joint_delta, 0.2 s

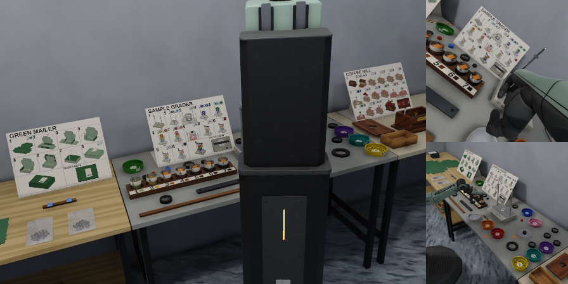R joints -2 -12 127 19 -77 -25, 470 98 127, 8 5 -100, 87 48 9, 18, tips 22 30 129, 23 82 131, 8 52 89, -14 48 80. Torso joints 667. Base. Camera -1177 72 957, 90 11 -42, 9 -99 -6

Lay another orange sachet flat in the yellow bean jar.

R540488507463515548499t500500500i500500500m500500500r500500500 B500500500
